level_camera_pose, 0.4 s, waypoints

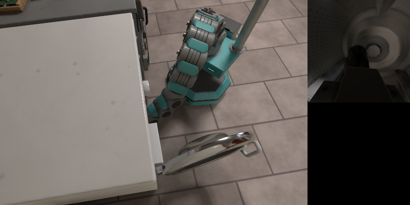R -251 785 239, -91 6 -40, -40 1 92, 10. Camera 1277, -2 89 46, 100 3 0
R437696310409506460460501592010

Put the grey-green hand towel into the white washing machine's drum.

R422699310404498470470501596006
